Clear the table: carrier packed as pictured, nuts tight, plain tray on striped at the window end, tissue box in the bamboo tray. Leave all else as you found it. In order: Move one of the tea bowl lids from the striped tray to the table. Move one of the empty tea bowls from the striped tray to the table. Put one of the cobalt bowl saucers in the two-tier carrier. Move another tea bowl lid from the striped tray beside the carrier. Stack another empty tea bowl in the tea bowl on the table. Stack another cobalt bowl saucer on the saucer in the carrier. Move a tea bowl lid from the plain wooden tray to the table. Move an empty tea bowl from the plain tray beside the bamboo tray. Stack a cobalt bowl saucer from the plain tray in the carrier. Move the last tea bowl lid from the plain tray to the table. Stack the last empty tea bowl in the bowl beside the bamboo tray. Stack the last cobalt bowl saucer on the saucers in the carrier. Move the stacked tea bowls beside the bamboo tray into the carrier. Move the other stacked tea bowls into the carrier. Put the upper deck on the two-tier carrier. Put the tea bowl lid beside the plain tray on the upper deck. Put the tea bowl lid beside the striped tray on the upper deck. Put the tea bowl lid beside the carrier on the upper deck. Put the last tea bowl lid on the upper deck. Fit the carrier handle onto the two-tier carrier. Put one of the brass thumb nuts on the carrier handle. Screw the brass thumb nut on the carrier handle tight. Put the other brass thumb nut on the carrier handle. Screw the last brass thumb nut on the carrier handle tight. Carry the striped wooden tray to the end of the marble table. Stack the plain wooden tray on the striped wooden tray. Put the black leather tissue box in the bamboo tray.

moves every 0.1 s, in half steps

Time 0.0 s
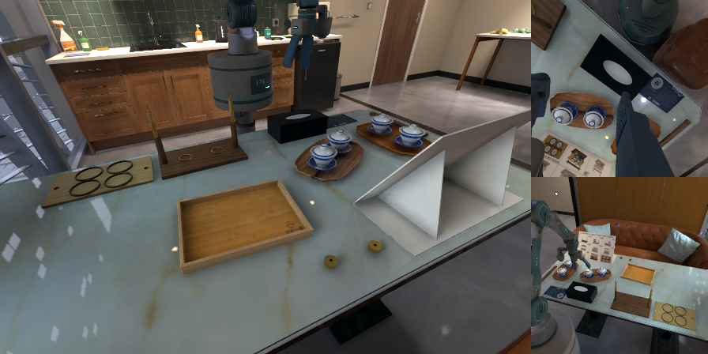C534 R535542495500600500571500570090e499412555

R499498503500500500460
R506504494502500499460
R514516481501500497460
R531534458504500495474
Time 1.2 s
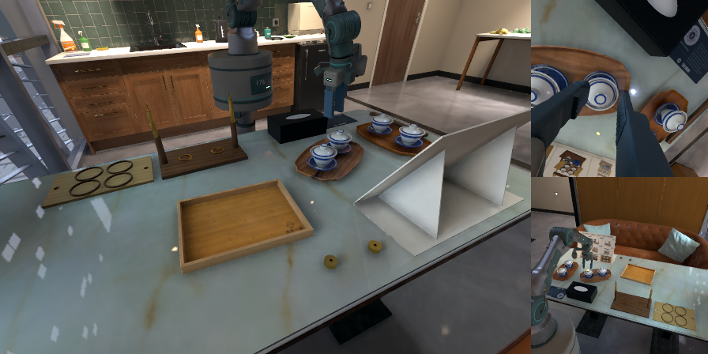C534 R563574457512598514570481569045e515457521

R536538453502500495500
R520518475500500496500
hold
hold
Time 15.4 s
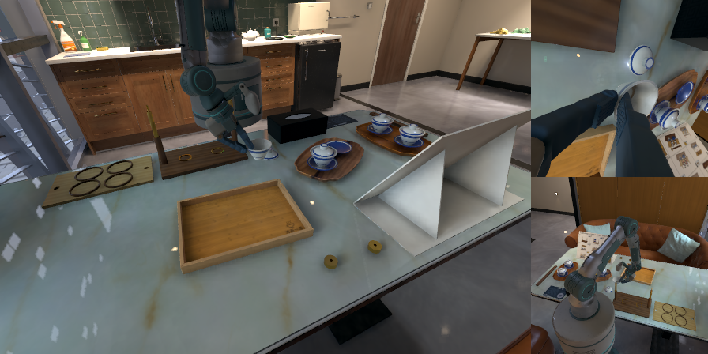C534 R483591425548587513584451522005e453447455

R473546488
R495538498
R501522502498500501510
R499508503
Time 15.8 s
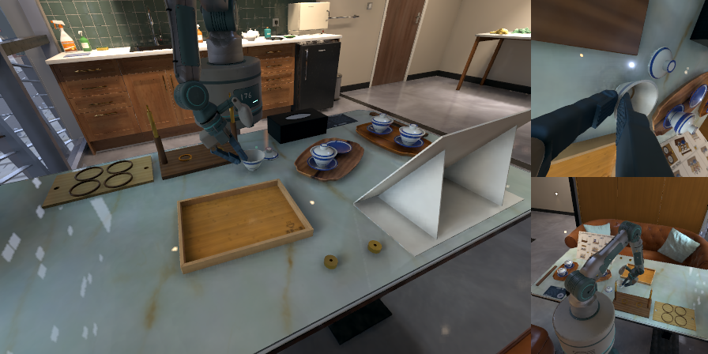C534 R479599423547587513585451522005e451454451

hold
hold
hold
hold
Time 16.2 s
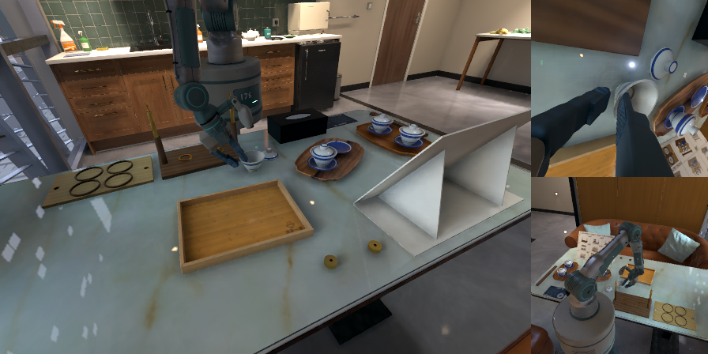C534 R479599423547587513585451522016e451454451

R496484500
R488468500
R483448498
R489436501500498500505
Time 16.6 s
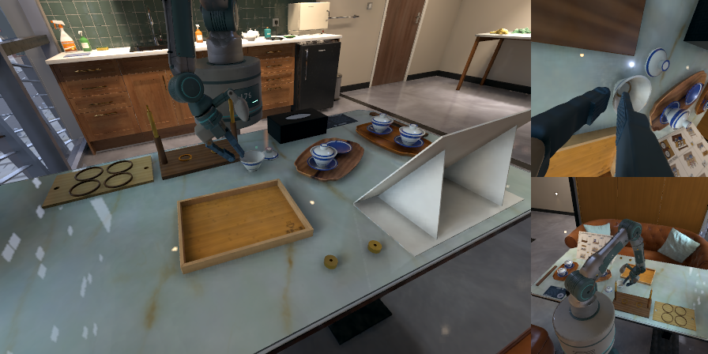C534 R477591422547587512585451522016e450450453

R529446516
R577468535502498499500
R608484546501496497500
R616488548
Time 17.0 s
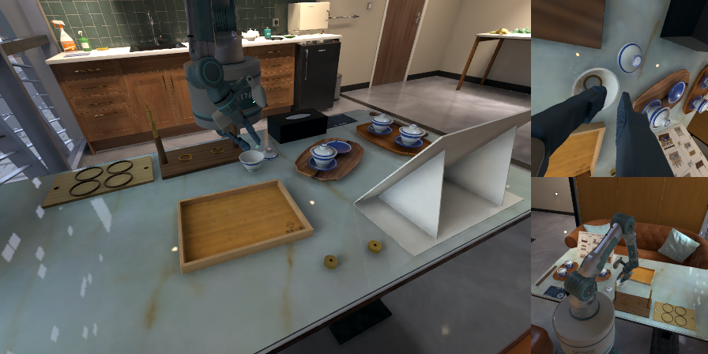C534 R493585429547587514584451524021e459442458

R619490551501496497500
R619492551501496497500
R619498546501496497500
R621504541500496496500
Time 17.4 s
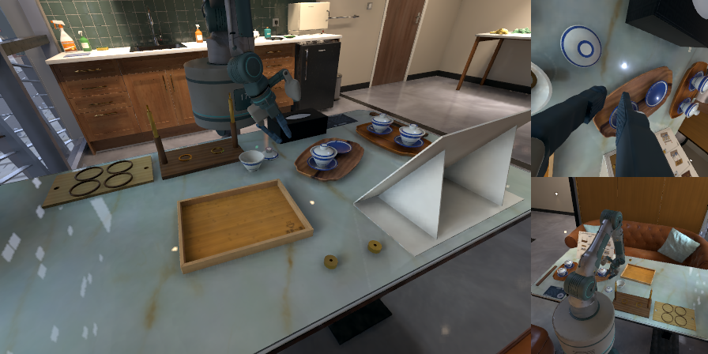C534 R519585439547587515583450526021e477440462

R622510535
R624514530500498496500
R622520526500496496500
R616524523502496495500
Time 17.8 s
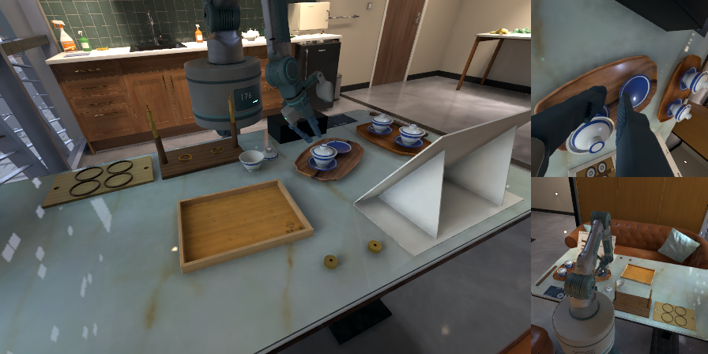C534 R546589445549586517581448528021e495444465

R591518516
R560510510501498497500
R528504505
R508500502499500498500
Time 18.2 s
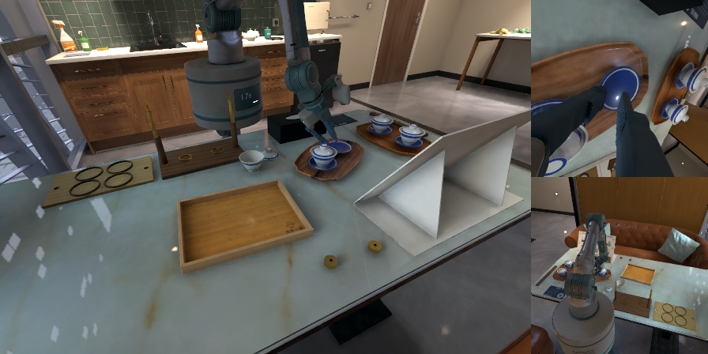C534 R557592446549585519580447529021e504449467

hold
hold
R498510501
R498522501
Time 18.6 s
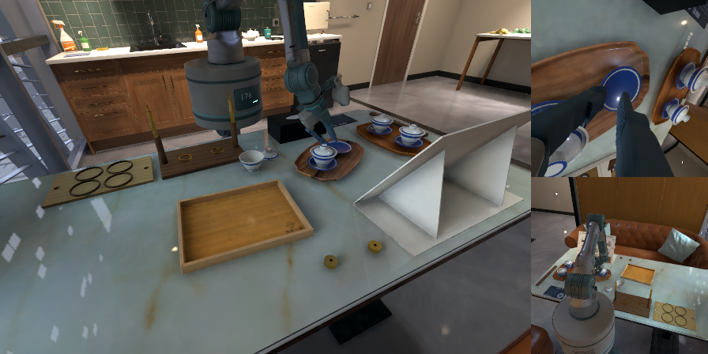C534 R557593446550585518580447529021e504450467

R499536503499500498500
R501540502
R501534502
R501522502
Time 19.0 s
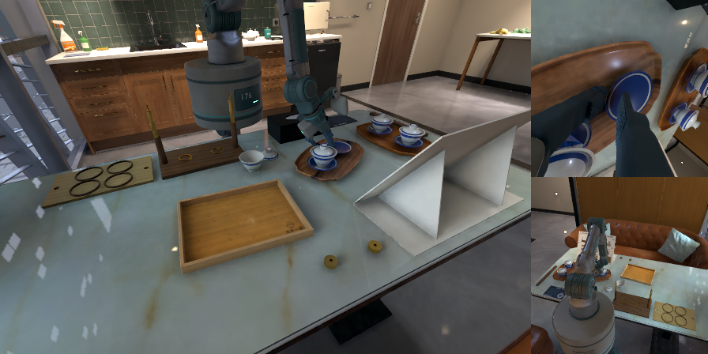C534 R557601446550585518580447529021e506457464

R499514503
R501508502
hold
hold
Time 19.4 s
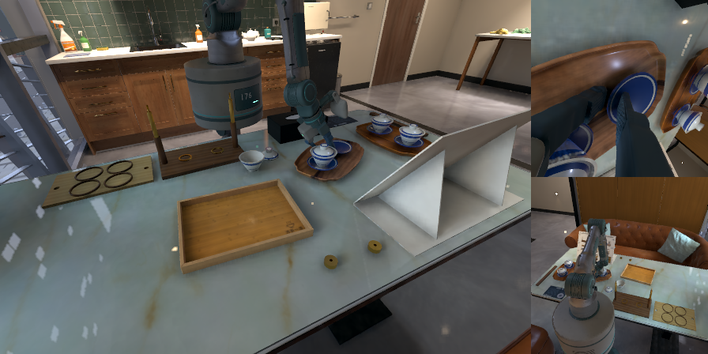C534 R557603446550585518579447529021e507459463

R499498503500500500479
hold
hold
hold
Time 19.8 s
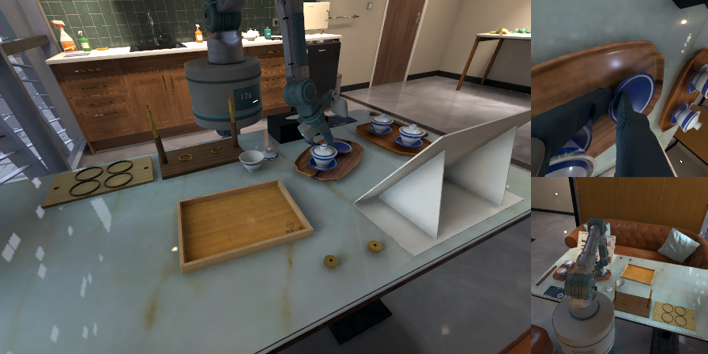C534 R557602446551584518579446529014e506459463

hold
hold
R499496503
R499488503
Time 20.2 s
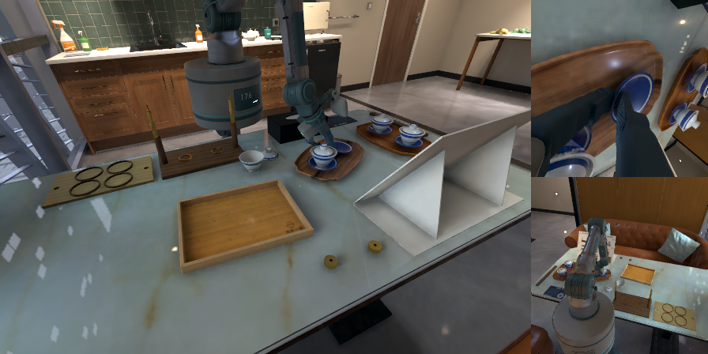C534 R558601446552584519579445529012e506459463

R497474504
R495462503498500501500
R494444501502498495500
R489432501505496488500
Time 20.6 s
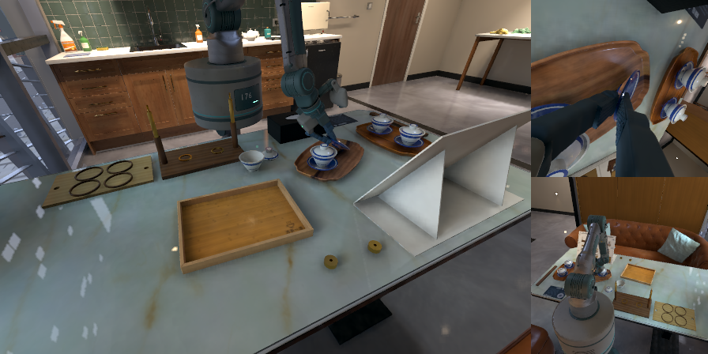C534 R557592446554582520577442529004e504452465

R465418494507486487500
R434412488505476488500
R415412483506470490500
R408416482506466490500
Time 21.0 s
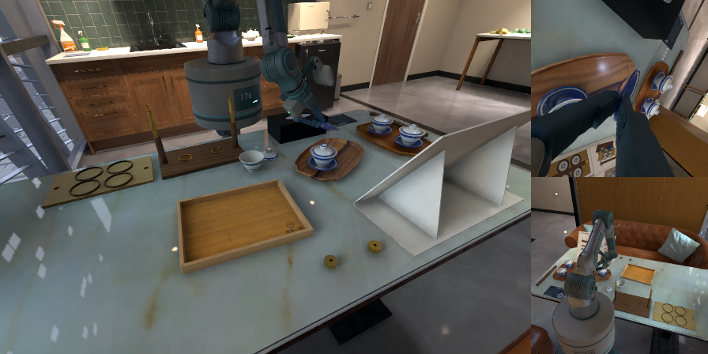C534 R543574443557576532565435539004e491442465

R403428483507468492500
R396442485508470493500
R390458488506472494500
R384474489504476495500
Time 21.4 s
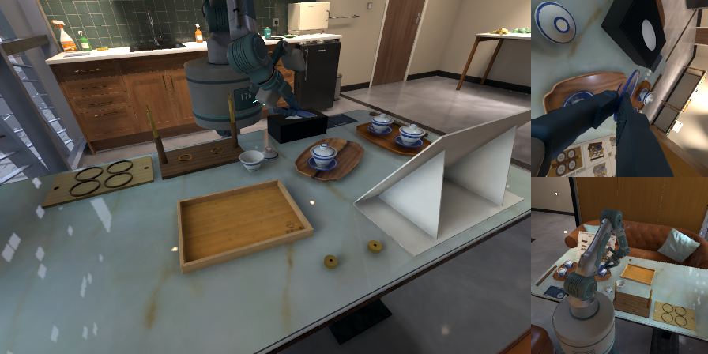C534 R520563440552571546552430549004e476438463

R380490489505480497500
R374500492505482497500
R373506493505482497500
R373508493505482497500
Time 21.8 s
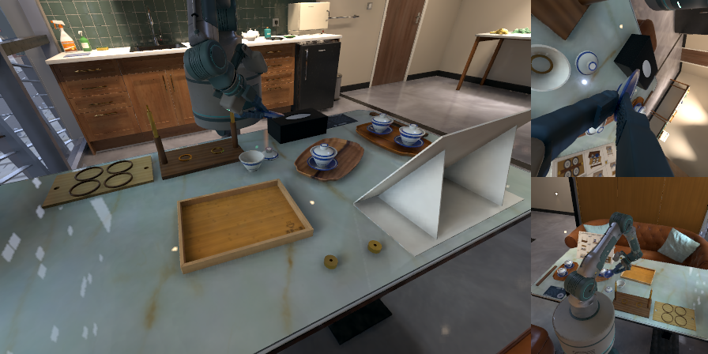C534 R493564438548568555544427552004e462441458

R372510491504482498500
R372510491504482498500
R376512495504482498500
R384520500504484500500
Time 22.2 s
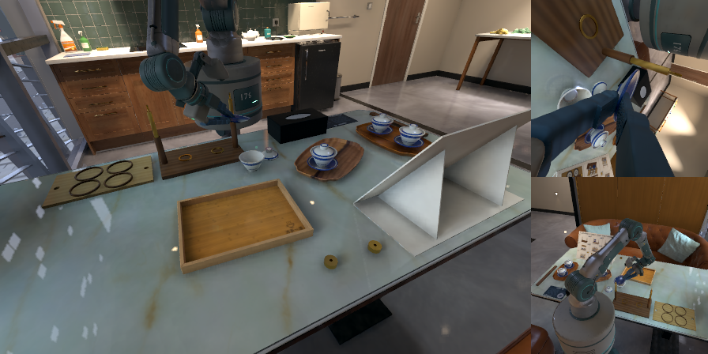C534 R467566436542565563535424555004e448448454

R401538516504488500500
R420556533503490501500
R443574550
R461584558
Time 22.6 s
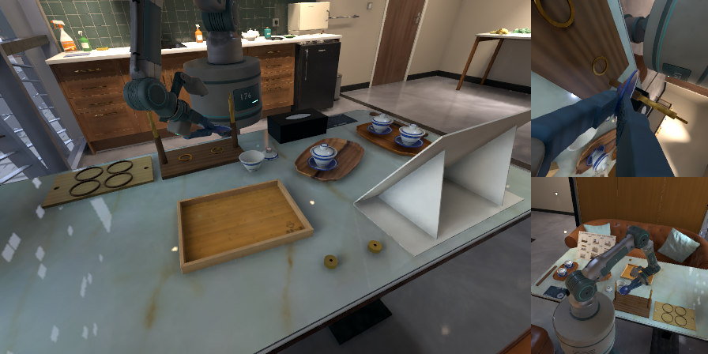C534 R451580443539564566532423555004e438457451

R477570549
R486546533
R494520517498498501500
hold
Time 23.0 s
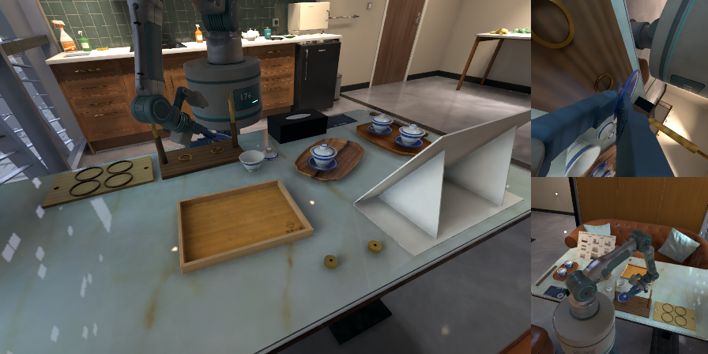C534 R449589449539564566532423556004e434463450

R499498503
hold
R500500500
R498512496501500497500
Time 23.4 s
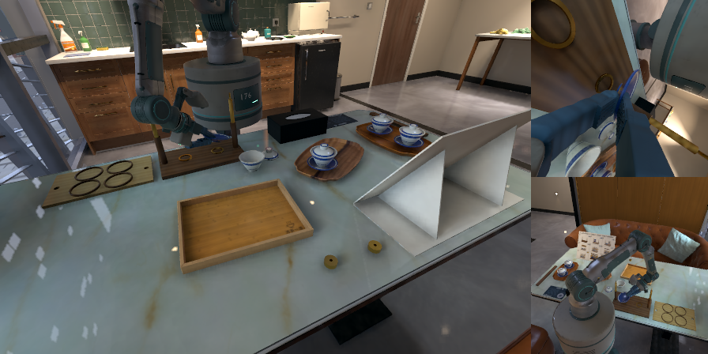C534 R449589449539564566532423556004e434463450

R497526495
R496534493501498497500
R498530496501498497500
R501522502
